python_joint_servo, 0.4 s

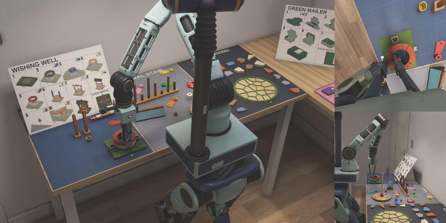R joints 1 41 64 135 -60 43 19, 228 270 867, 0 0 -100, 100 -3 0, 19. Torso joints 356. Base. Camera -897 710 1957, 69 -38 -62, -49 -87 0
arm.servo_j([0.022, 0.713, 1.115, 2.350, -1.047, 0.746, 0.337])
arm.gripper.move(0.019)
torso.move(0.356)
base.move(0.000, 0.000, 0.000)

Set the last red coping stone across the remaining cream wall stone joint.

arm.servo_j([0.014, 0.713, 1.110, 2.349, -1.049, 0.749, 0.343])
arm.gripper.move(0.034)
